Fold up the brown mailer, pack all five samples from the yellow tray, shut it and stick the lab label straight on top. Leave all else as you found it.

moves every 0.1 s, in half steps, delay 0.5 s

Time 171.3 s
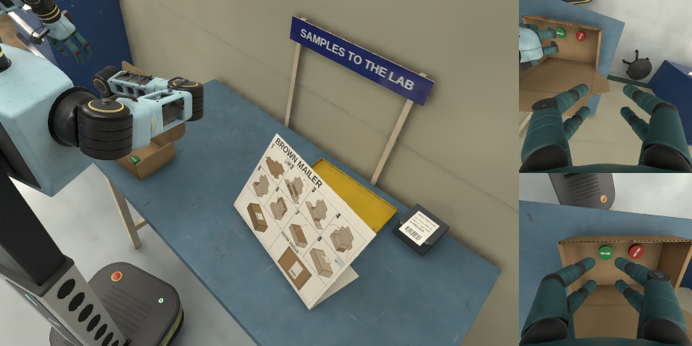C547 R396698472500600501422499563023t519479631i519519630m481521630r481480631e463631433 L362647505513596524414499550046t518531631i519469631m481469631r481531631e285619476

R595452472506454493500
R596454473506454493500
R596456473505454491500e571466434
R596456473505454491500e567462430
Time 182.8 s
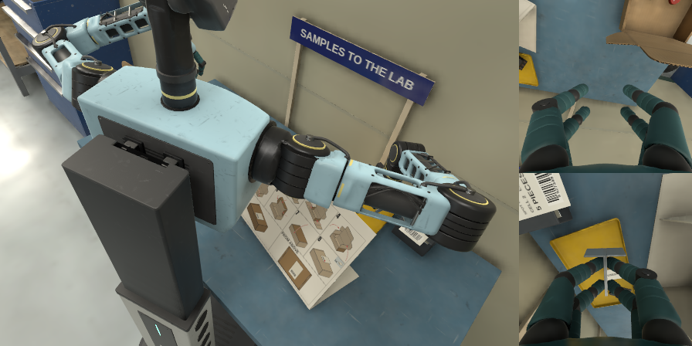C547 R600694412497599514409503459000t519492631i519507631m481508631r481493631e591613332 L454647488512596525414498550046t518531631i519469631m481469631r481531631e376619459

R420416550508546503500
R411426556508546503500
R406432559508546503500
R406434559508546503500e524502590 Le498500501
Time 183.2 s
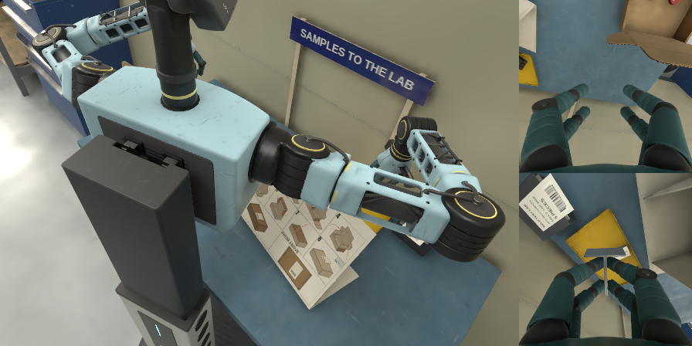C547 R597674414500598519401503485000t519492631i519507631m481508631r481493631e589610328 L454647488512596525414498550046t518531631i519469631m481469631r481531631e376619459

R406436559508546503500e519494604
R413438555507544501500
R436456538505532502500
hold
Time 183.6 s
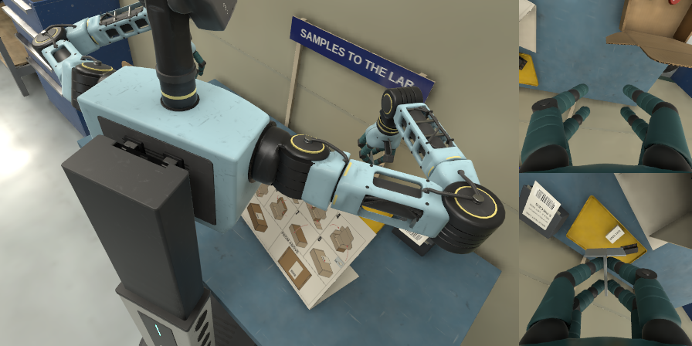C547 R585659423505597523401502513000t519492631i519507631m481508631r481493631e592611336 L454647488512596525414498550046t518531631i519469631m481469631r481531631e376619459

hold
hold
hold
hold
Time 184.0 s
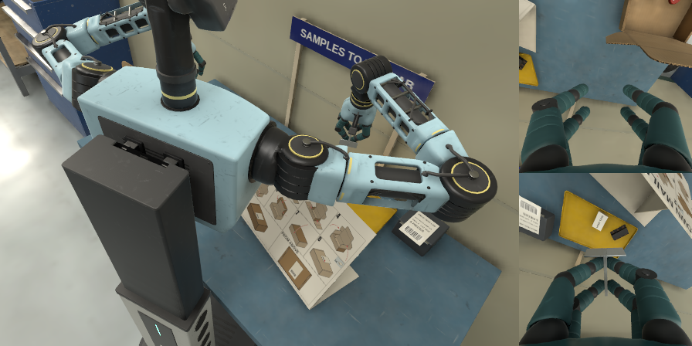C547 R570649433511596525408501539000t519492631i519507631m481508631r481493631e595610353 L454647488512596525414498550046t518531631i519469631m481469631r481531631e376618459

hold
B500500498
B500500491
B499499481
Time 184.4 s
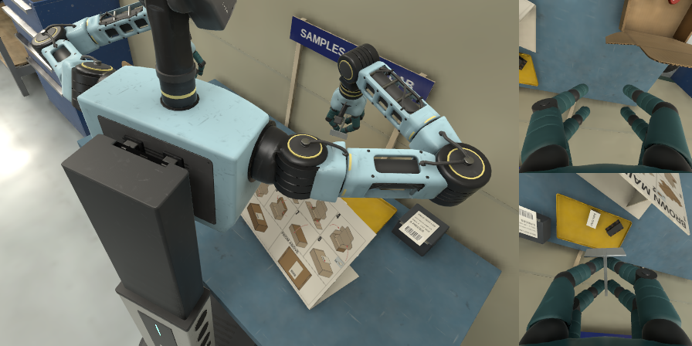C547 R567647434511596525410500543000t519492631i519507631m481508631r481493631e595609354 L454647488513596525414498550046t518531631i519469631m481469631r481531631e376618459

B499499470
B498498460
B498498451
B498498443
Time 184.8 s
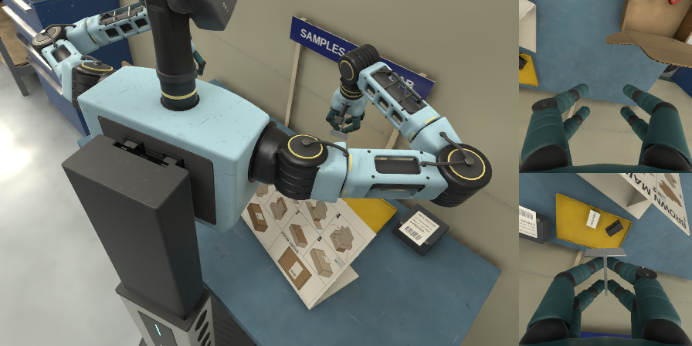C547 R567647434511596525410499543000t519492631i519507631m481508631r481493631e595609353 L454647488513596524414498551046t518531631i519469631m481469631r481531631e377618460

B498498435
B497497429
B497497424
B497497419
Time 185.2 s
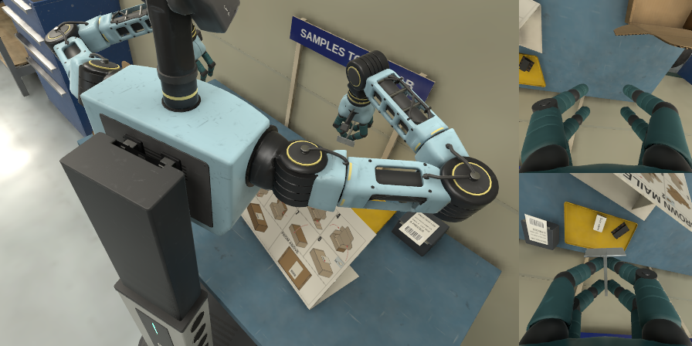C547 R573647424514596524414500551000t519492631i519507631m481508631r481493631e594609338 L466647488515596523419499558046t518531631i519469631m481469631r481531631e388618468

B497497416
B496496415
B496496415
B497497416
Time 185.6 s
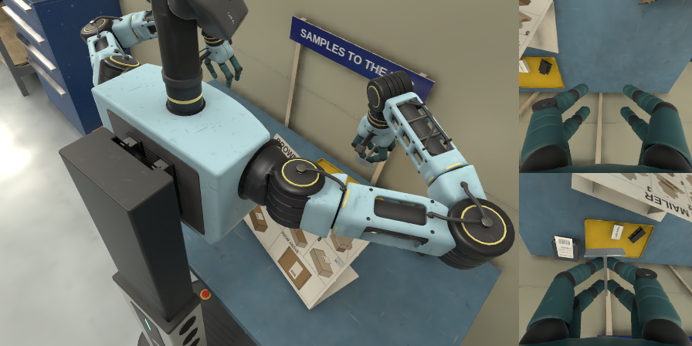C547 R583647401518596521425499566000t519492631i519507631m481508631r481493631e586609312 L489647484519596520431499573046t518531631i519469631m481469631r481531631e410618480

B497497418
R497498501 B497497423
Rt500509496i500483491 B497497428
B497498434
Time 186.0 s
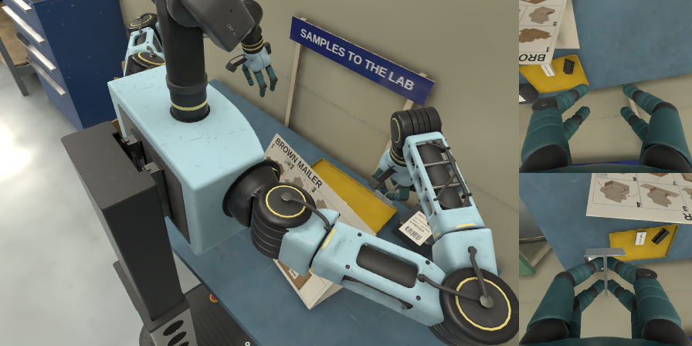C547 R589647370522596516443499582000t519492631i519507631m481508631r481493631e570609283 L517647473523596515450498587046t518531631i519469631m481469631r481531631e439618488

B498498441
B498498450
B498498459
R498498501498500500500 B499499468
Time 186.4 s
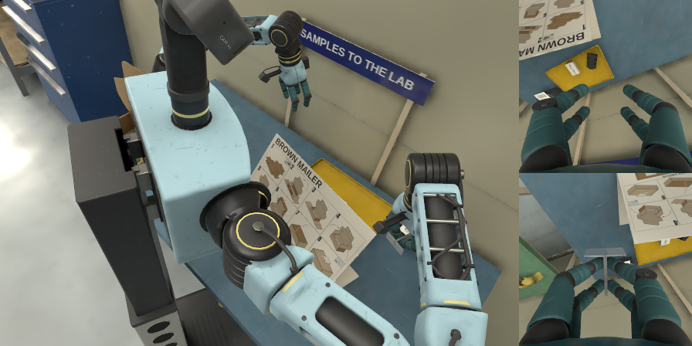C547 R587647340525596511463499593000t519492631i519507631m481508631r481493631e550609260 L541647457526596509472498596046t518531631i519469631m481469631r481531631e468618489

B500499479
R498498502 B500500489
hold
hold
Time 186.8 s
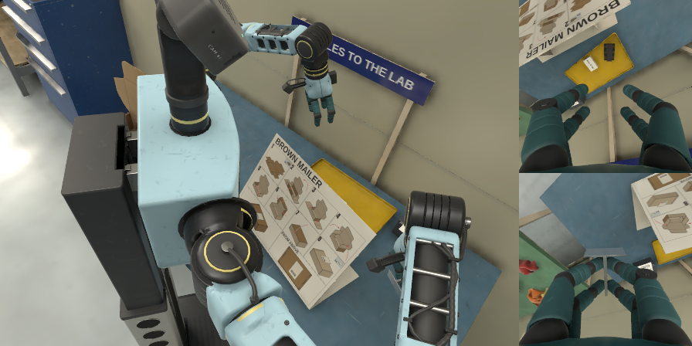C547 R582647320527596507479499598000t519492631i519507631m481508631r481493631e533609247 L555647442527596505487498599046t518531631i519469631m481469631r481531631e486618486

hold
hold
hold
L505536517499498504500
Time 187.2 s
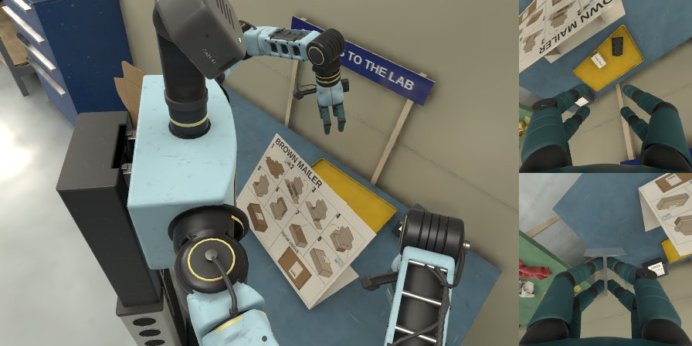C547 R579647313527596504484500599000t519492631i519507631m481508631r481493631e529609245 L560647437527596504493498600046t518531631i519469631m481469631r481531631e492618485

L512574535499496508500
L516604549498496510500
L517612554498496510500
L515612553498496510500
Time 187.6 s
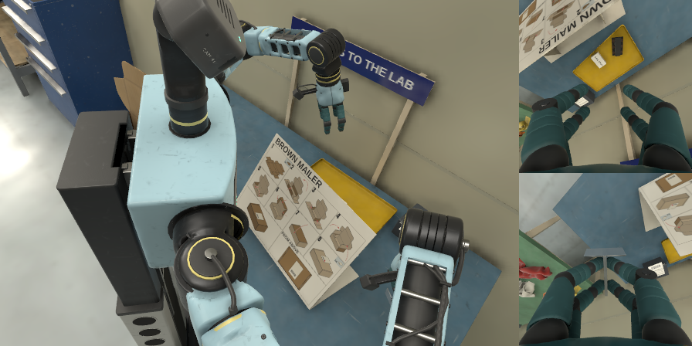C547 R579647314527596504484500599000t519492631i519507631m481508631r481493631e529609245 L559647437527596504493498600046t518531631i519469631m481469631r481531631e492618485

L516614549498494510500
L513616541498494510500
L510620534498494510500
L506624525498496510500
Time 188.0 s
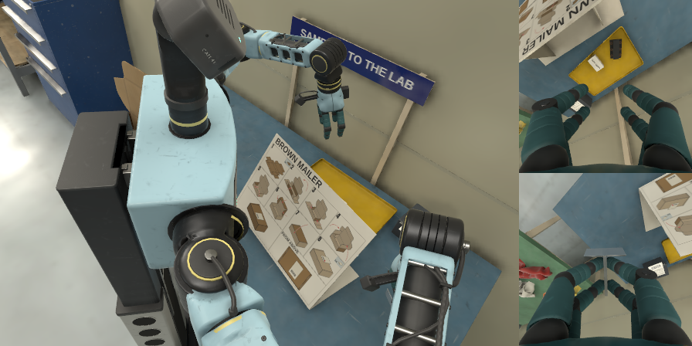C547 R579647314527596504484500599000t519492631i519507631m481508631r481493631e529609245 L562659443523597503491499600046t518531631i519469631m481469631r481531631e488621486

L503624517500496510500
L501626508500496510500
L500626502500494510500
L498626500499494508500e526544476
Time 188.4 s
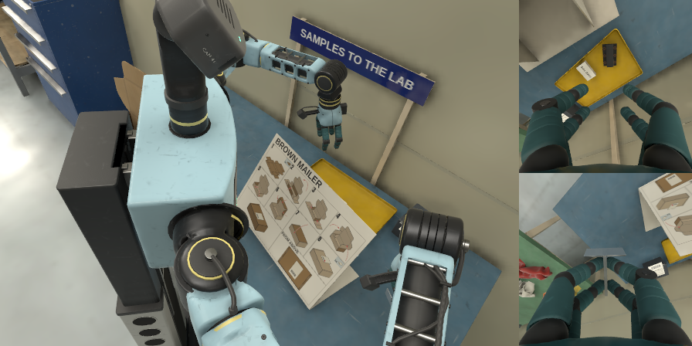C547 R579647314527596504484500599000t519492631i519507631m481508631r481493631e529609245 L565679451516599502488500599046t518531631i519469631m481469631r481531631e488626485

L498618500499494508500
L498582500
L498542500
L498512500
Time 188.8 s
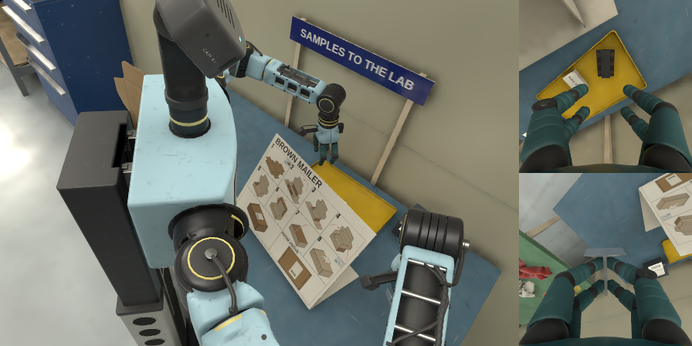C547 R579647314527596504484500599000t519492631i519507631m481508631r481493631e529609245 L566700454509600502486500599046t518531631i519469631m481469631r481531631e491634482

hold
hold
hold
hold
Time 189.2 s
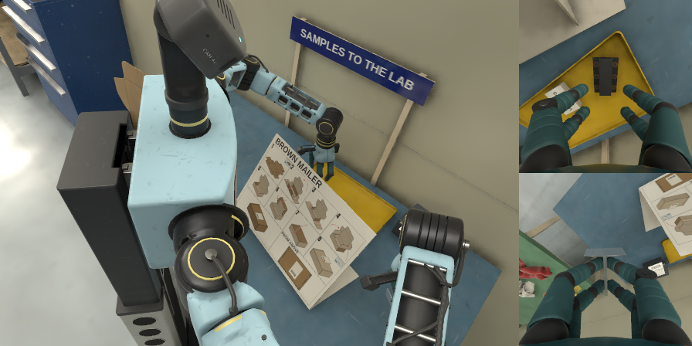C547 R579647314527596504484500599000t519492631i519507631m481508631r481493631e529609245 L566718453504600501482500598046t518531631i519469631m481469631r481531631e495639478

hold
hold
hold
L490520500
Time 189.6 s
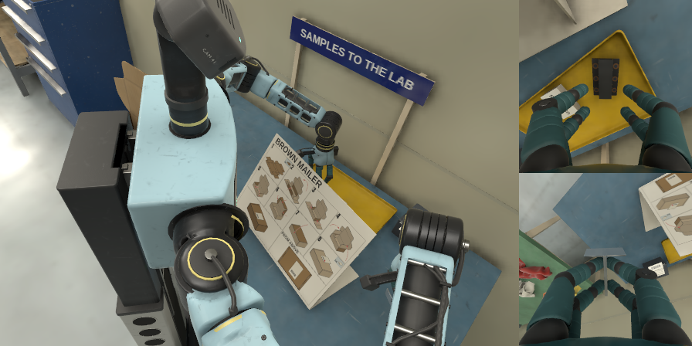C547 R579647314527596504484500599000t519492631i519507631m481508631r481493631e529609245 L566719453505600501482500598046t518531631i519469631m481469631r481531631e495639478

L484540497
L484558497
L488562498i500501500m500501500r500499500
L494554499t500495499i500509498m500509498r500492498
L496542499t500497500i500503500m500503500r500498500
L498522500t500493499i500511498m500511498r500489498
Lt500500501i500498501m500498501r500502501
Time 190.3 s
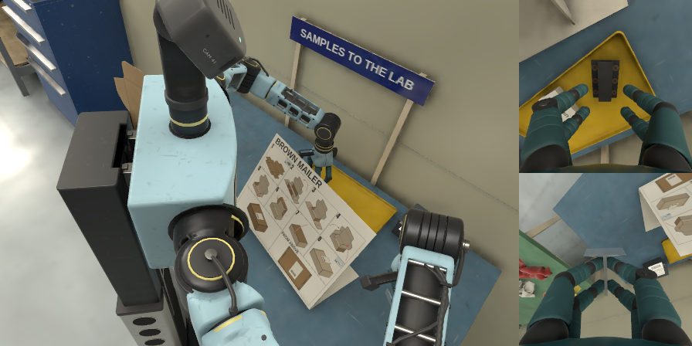C547 R579647314527596504484500599000t519492631i519507631m481508631r481493631e529610245 L564723453504600501482500598046t518531631i519469631m481469631r481531631e494641477

hold
Lt500496501i500504501m500504501r500497501
L498500500i500505500m500505500r500496500
Lt500494500m500506500r500495500
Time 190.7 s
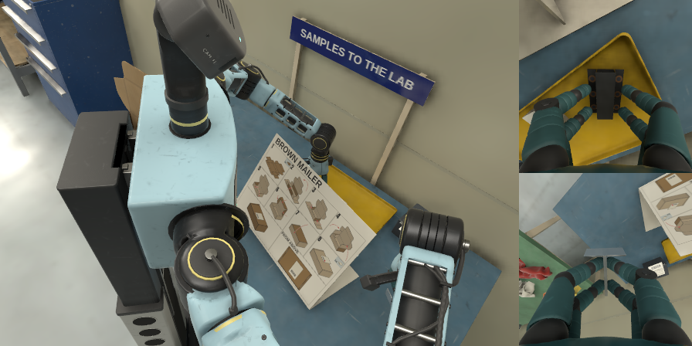C547 R579647314527596504484500599000t519492631i519507631m481508631r481493631e529609245 L563732453504600501482500598038t518528631i519474631m481474631r481527630e495644475

Lt500499500i500500499m500506500r500495500
Lm500506500r500495500
Lm500501499r500495500
Lt500495498i500505499m500506498r500496499
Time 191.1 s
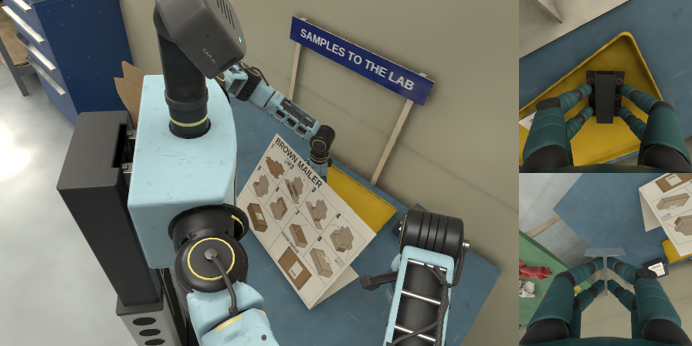C547 R579647314527596504484500599000t519492631i519507631m481508631r481493631e529609245 L563733453505600501482500598033t518525631i519476632m481476631r481525631e495644475

Lt500487495i500516495m500517493r500485494
Lt500480493i500527490m500527488r500475489
Lt500478491i500530487m500530485r500472486
L498494500t500484494i500524489
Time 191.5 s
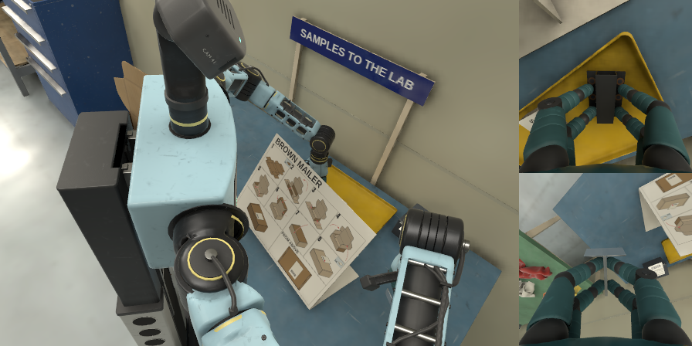C547 R579647314527596504484500599000t519492631i519507631m481508631r481493631e529610245 L563733453505600501483500598032t518524632i519476631m481480632r481520631e495644475

L498468500
L498434500
L498400500
L498376500500500498500
L498364500501502494500
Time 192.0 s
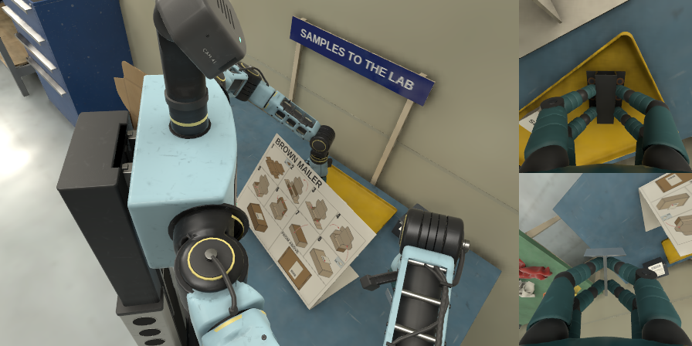C547 R579647314527596504484500599000t519492631i519507631m481508631r481493631e529610245 L563733453505600501482500598020t518518629i519482630m481482631r481518631e495644475

L498360500501502492500
L498360500502502490500
L498360500502500488500
L496362497502500488500
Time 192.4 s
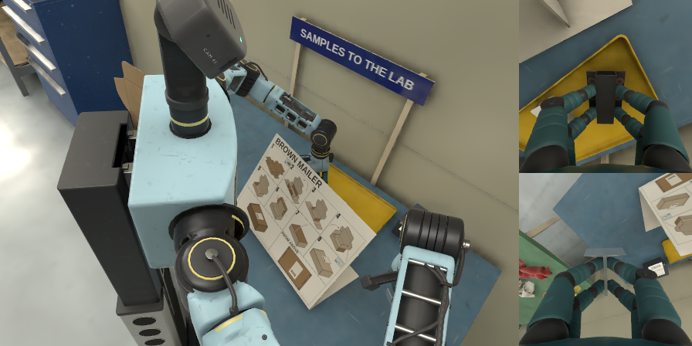C547 R579647314527596504484500599000t519492631i519507631m481508631r481493631e529609245 L563722453505600501482500598020t518518629i519482630m481482631r481518631e493639479

L495362493502500488500
L494362485502500490500
L491364472502500490500e499462508
L487370455502500488500
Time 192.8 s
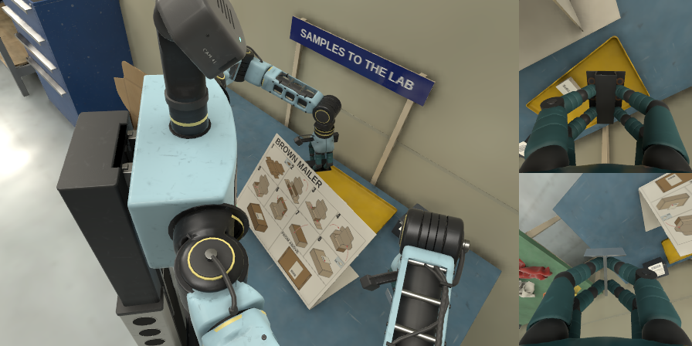C547 R579647314527596504484500599000t519492631i519507631m481508631r481493631e529610245 L563698453510599502483500599020t518518629i519482630m481482631r481518631e488630484

Rt500509497i500482490r500515492 L483376442502502488500
L481380432502502488500
L481388430502500490500
L486422449499500492500
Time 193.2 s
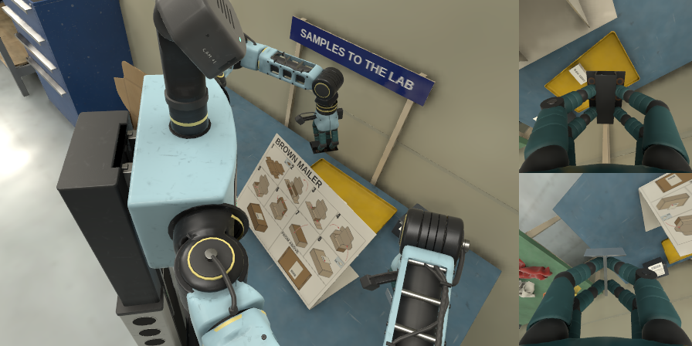C547 R579647314527596504484500599000t519492631i519507631m481508631r481493631e529609245 L563675452518598503483500599020t518518629i519482630m481482631r481518631e486623486

L493458472
hold
hold
hold
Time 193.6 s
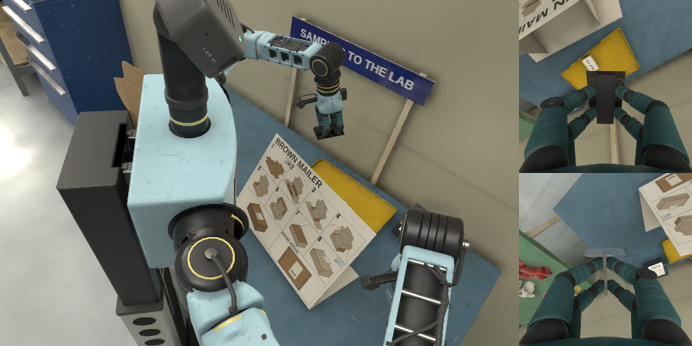C547 R579647314527596504484500599000t519492631i519507631m481508631r481493631e529609245 L561654442525597505484499599020t518518629i519482630m481482631r481518631e490619485

hold
B498502505
B494507513
B489512524
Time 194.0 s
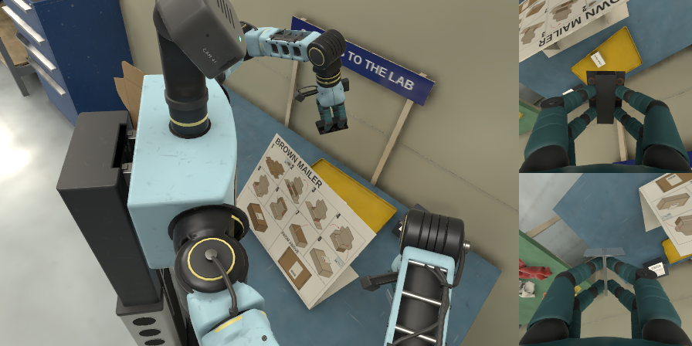C547 R579647314527596504484500599000t519492631i519507631m481508631r481493631e529609245 L560647437527596504484500599020t518518629i519482630m481482631r481518631e492619485

B485517534
B481521544
B476525552
B472528560
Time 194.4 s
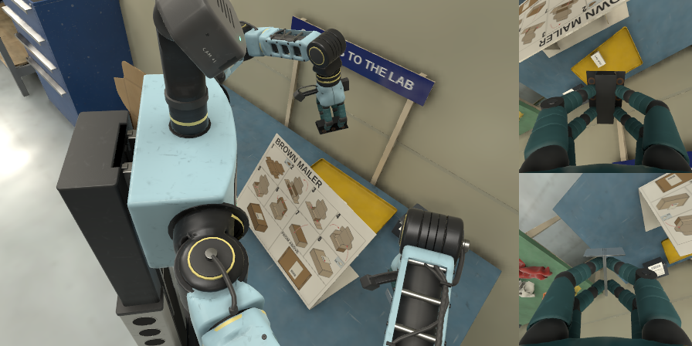C547 R579647315527596505483500599000t519492631i519507631m481508631r481493631e530609247 L559647438527596505483500599020t518518629i519482630m481482631r481518631e489619486

B469531567
B467534574
B464536579
B462537582
